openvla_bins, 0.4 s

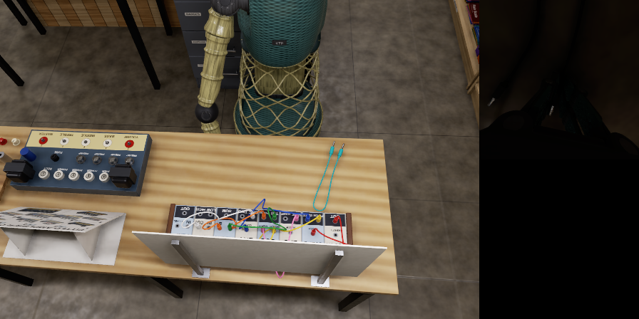R 18 258 2286, 5 47 88, 13 87 -47, 12. Base. Camera 2160, -7 -46 -88

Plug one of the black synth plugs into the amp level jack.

128 123 120 128 128 128 1 128 128 128
